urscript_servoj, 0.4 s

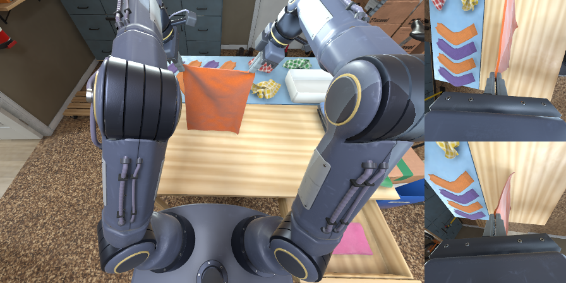R joints -42 32 -48 68 24 75 86, 563 -120 1182, 26 34 -90, -97 5 -26, 2. L joints -55 45 -78 67 40 82 -103, 562 125 1182, 26 -21 -94, -96 -3 -26, 3. Torso joints 527. Base. Camera 43 2 1527, 54 2 -84, 3 -100 0
servoj([-0.7371, 0.5500, -0.8398, 1.1881, 0.4151, 1.3037, 1.4991]) # right
rq_move(249) # right
servoj([-0.9575, 0.7820, -1.3694, 1.1692, 0.6958, 1.4289, -1.8049]) # left
rq_move(249) # left
set_torso([0.527])
set_base([0.000, 0.000, 0.0000])

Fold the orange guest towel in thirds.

servoj([-0.7368, 0.5502, -0.8397, 1.1875, 0.4149, 1.3045, 1.4981]) # right
rq_move(255) # right
servoj([-0.9574, 0.7817, -1.3692, 1.1690, 0.6957, 1.4291, -1.8061]) # left
rq_move(254) # left
set_base([0.000, 0.000, -0.0002])
